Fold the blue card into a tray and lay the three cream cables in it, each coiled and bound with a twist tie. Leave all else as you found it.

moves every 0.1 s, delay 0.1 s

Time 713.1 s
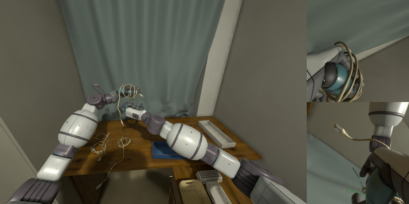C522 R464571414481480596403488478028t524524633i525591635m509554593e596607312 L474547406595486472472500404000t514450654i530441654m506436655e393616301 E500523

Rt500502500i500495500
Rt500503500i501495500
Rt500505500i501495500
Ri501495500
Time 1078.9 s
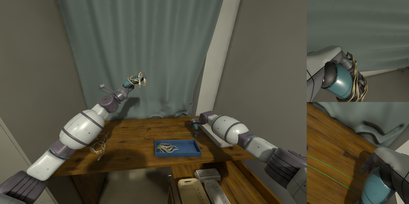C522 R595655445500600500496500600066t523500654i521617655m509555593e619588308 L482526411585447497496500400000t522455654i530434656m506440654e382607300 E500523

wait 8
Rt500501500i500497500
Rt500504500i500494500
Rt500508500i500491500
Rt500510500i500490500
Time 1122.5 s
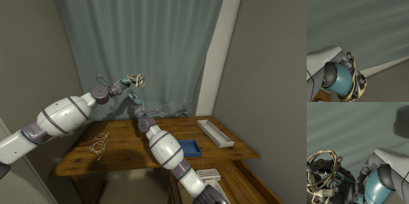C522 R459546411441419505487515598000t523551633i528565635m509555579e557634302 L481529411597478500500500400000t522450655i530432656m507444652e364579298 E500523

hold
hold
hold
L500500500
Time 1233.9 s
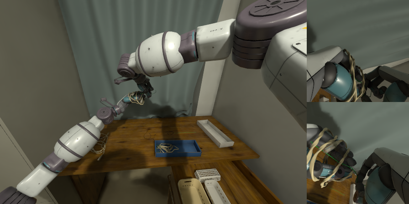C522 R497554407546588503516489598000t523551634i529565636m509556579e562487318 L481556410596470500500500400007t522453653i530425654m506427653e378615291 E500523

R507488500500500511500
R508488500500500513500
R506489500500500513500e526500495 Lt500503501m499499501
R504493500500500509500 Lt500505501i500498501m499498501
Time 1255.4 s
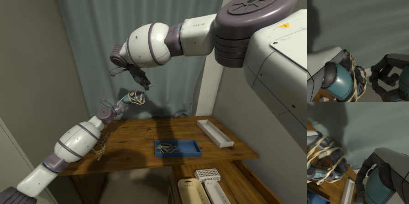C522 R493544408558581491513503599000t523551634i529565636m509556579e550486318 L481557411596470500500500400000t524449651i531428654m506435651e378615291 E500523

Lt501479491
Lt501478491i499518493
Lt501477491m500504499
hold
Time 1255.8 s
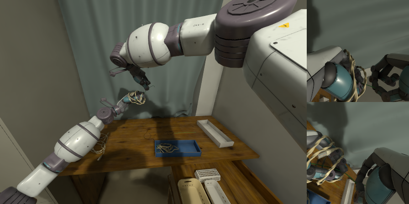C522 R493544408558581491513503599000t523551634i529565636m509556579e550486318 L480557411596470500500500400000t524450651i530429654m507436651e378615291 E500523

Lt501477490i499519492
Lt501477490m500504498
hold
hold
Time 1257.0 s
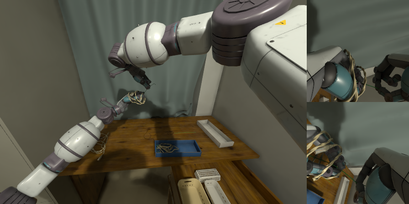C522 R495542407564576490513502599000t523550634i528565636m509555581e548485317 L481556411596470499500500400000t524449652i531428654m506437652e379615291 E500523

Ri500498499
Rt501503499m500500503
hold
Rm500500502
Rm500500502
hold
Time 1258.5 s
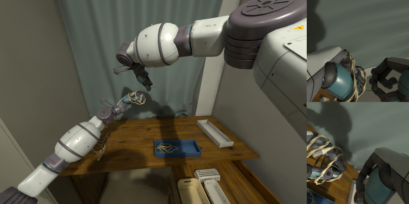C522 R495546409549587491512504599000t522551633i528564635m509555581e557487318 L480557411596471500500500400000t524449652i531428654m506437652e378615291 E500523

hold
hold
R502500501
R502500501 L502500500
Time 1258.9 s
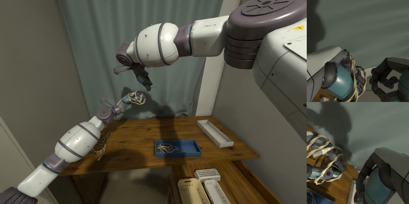C522 R495546409549587491512504599000t522551633i528564635m509556579e557487319 L480557411596470500500500400000t524449652i531428654m506437652e379615291 E500523

hold
hold
hold
Rt504516491i503486491
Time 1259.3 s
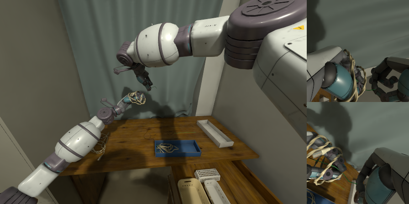C522 R496546409549587491512504599000t522551633i528564635m509556579e558487319 L481557411596470500500500400000t524449652i531428654m506437652e379615291 E500523

Rt504508494i502494494m500499504
Rt502496499i499506499m500500507
Rt502489501i498513501m500497511
Rt501487502i497513502m500499510
Rt501489501i498510501m500500507
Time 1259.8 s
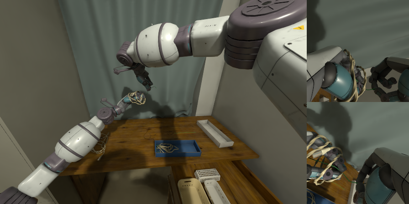C522 R496546409549587491512504599000t524548632i528569634m509554586e557487319 L481557411596470500500500400000t524449652i531428654m506437652e379615291 E500523

Rt500496500i499503500
Rt500500499
Rt500502500i500499500
Ri500499500
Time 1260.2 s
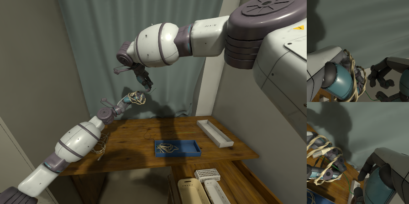C522 R495546409549587491512504599008t524538633i526578635m509554592e557487319 L481557411596470500500500400000t524449652i531428654m506437652e379615291 E500523

hold
hold
hold
hold
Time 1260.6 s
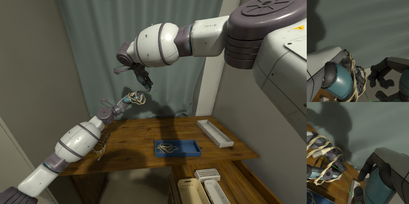C522 R495546409549587491512504599006t524540633i526577635m509554593e557487319 L481557411596470500500500400000t524449652i531428654m506437652e379615291 E500523

hold
hold
hold
hold
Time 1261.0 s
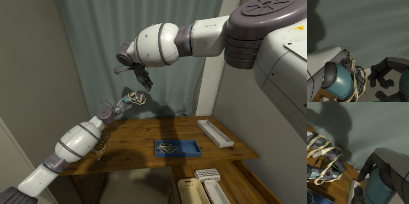C522 R495546409549587491512504599006t524540633i526577635m509554593e557487319 L481557411596470500500500400000t524449652i531428654m506437652e379615291 E500523

hold
hold
R499500500
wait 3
R504498495501497495500
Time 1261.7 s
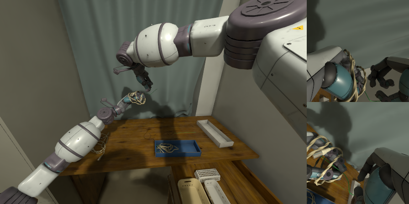C522 R495546409549587491512504599006t524540633i526577635m509554593e557487319 L481557411596470500500500400000t524449652i531428654m506437652e379615291 E500523

R509495491501494489500
R510494489501493487500e500485490
R510496490501494488500
R508498492501495491500
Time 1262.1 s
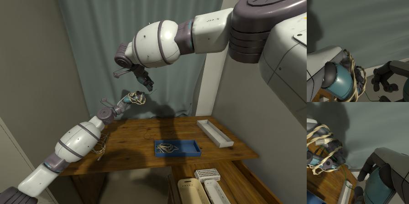C522 R499544406561579496505501600006t524540633i526577635m509554593e558484316 L481557411596470499500500400000t524449652i531428654m506437652e379615291 E500523

R508501495500496493500
R507503498500498496500
R506505499
R506506499
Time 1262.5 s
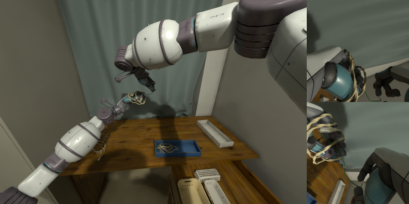C522 R503544404568573500500500600006t524540633i526577635m509554593e559481314 L481557411596470500500500400000t524449652i531428654m506437652e379615291 E500523

R505505500
R503503500
hold
hold
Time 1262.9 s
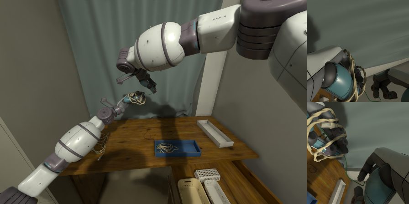C522 R504546404568573500500500600006t524540633i526577635m509554593e561482315 L481557411596470500500500400000t524449652i531428654m506437652e379615291 E500523

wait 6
R499501500
hold
R499501500t500501500i500498500
Rt500504500i501495500
hold
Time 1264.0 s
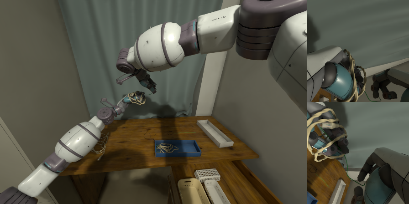C522 R504546404568573500501500600005t524540633i526577635m509554593e560482315 L481557411596470500500500400000t524449652i531428654m506437652e379615291 E500523

Rt500504500i501495500
Rt500503500i500495500
Rt500503500i500495500
Rt500503500i500495500
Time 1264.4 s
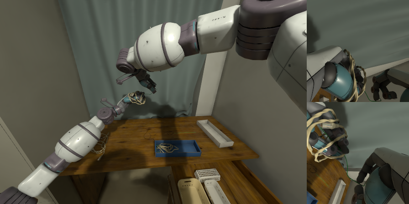C522 R504546404568573500501500600000t524544633i527571635m509554593e560482315 L481557411596470500500500400000t524449652i531428654m506437652e379615291 E500523

Rt500504500i501496500
Rt500504500i501496500
Rt500505500i501495499
Rt500505500
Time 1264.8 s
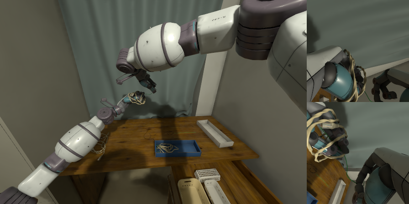C522 R504546404568573500501500600000t524548634i528566636m509554593e560482315 L481557411596470500500500400000t524449652i531428654m506437652e379615291 E500523

Rt500505499
Rt500506499
Rt500504497i500496497
Rt502510494i502490494m500500497
Rt503516489i504484489m500499496
Rt503518489i503483489
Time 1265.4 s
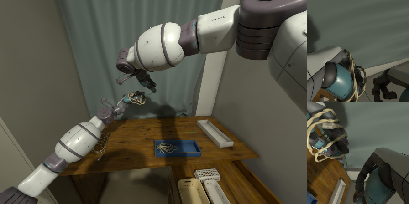C522 R504546404568573500501500600000t524550634i528565636m509555592e560482315 L481557411596470500500500400000t524449652i531428654m506437652e379615291 E500523

Rm500500496
Rm500500496
Rm500500496
Rm500500496
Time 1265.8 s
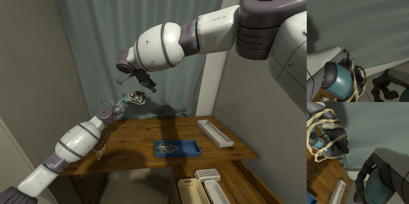C522 R504546404568573500501500600000t523551633i529564635m509554587e560482315 L481557411596470500500500400000t524449652i531428654m506437652e379615291 E500523

Rm500500496
Rm500500496
R500500501m500500497
R501496505500500503500m500501497
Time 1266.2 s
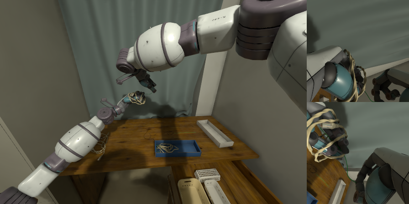C522 R504546404568573500501500600000t523551633i529564635m509554582e560482315 L481557411596470500500500400000t524449652i531428654m506437652e379615291 E500523

R502493509500500506500
R503491511500499507500m500502499
R503492511499499506500
R501493511499498505500 L500500500
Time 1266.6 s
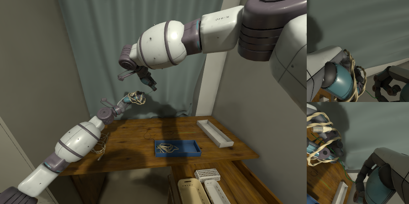C522 R504544406564577500501500600000t523551633i529564635m509555579e563483315 L481557411596470500500500400000t524449652i531428654m506437652e379615291 E500523

R500494510499498504500e504501500
R500496509498497503500e503501500
R500495509498496503500
R500496509498496503500
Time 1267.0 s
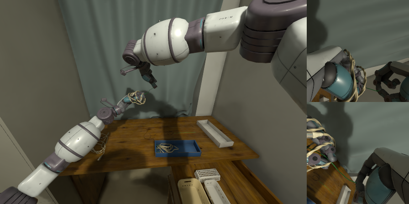C522 R504541411558581500497502600000t523551633i529564635m509556579e565483315 L481557411596470500500500400000t524449652i531428654m506437652e379615291 E500523

R501495509498496502500
R501498506498498501500
hold
hold
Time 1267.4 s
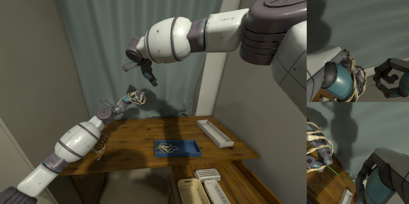C522 R504540414556583500492506600000t523551633i529564635m509556579e565485316 L481557411596471500500500400000t524449652i531428654m506437652e378615291 E500523

hold
hold
hold
hold
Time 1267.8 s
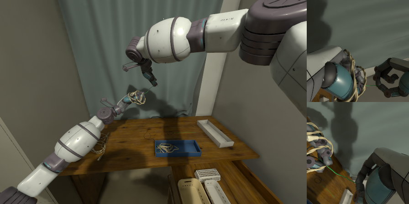C522 R504540414556583500492506600000t523551633i529564635m509556579e566485316 L481557411596470500500500400000t524449652i531428654m506437652e379615291 E500523

R501499500500500499500
R501498499500500498500
R500497499500500498500
R501497499500500498500 Li499520492
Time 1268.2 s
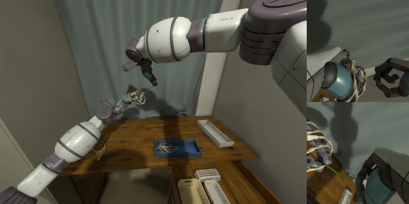C522 R505539414557582500492506600000t523551633i529564635m509556579e565485316 L481557411596470500500500400000t524449652i531428654m506437652e379615291 E500523

R501498499 Lt500485494i499513495m500499500
Lt498502499i499502498m500490501
Lt497513501i499493500m500485502
Lt497515502i499492501m500485503
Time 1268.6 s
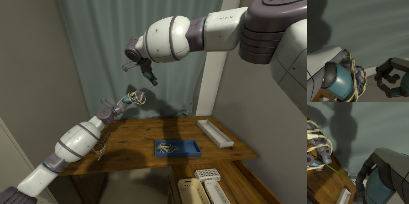C522 R505538414559581500492506600000t523551633i529564635m509556579e565484316 L481557411596470499500500400000t524449652i531428654m506436652e379615291 E500523

Lt498516502i500491501m500488502
Lt499514502i500493501m500490502
Lt500514501
Lt501514502m500492502
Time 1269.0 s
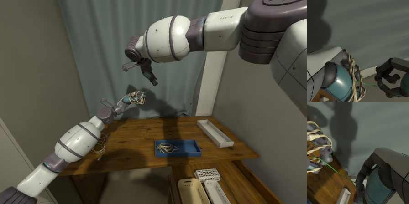C522 R505538414559581500492506600000t523551633i529564635m509556579e565484316 L481557411596470500500500400015t520458652i530422654m506423654e379615291 E500523

Lt501515502i500495501
Lt501516502
Lt501516502
Lt502516502
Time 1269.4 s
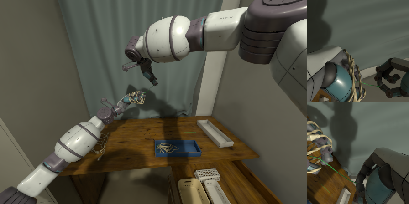C522 R505538414559581500492506600000t523551633i529564635m509556579e565484316 L481557411596470500500500400018t520459652i530421655m506421655e379615291 E500523

Lt502517502m499493501
Lt502517502
Lt502517501m499492501
Lt502518501
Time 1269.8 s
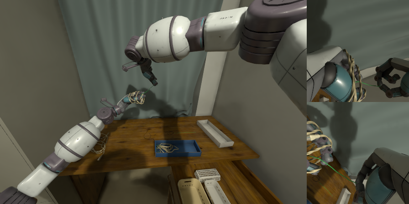C522 R505538414559581500492506600000t523551633i529564635m509556579e565484316 L481557411596470500500500400019t521461653i530421655m506421654e379615291 E500523

Lm500492501
hold
Lt502519502
Lm500491502
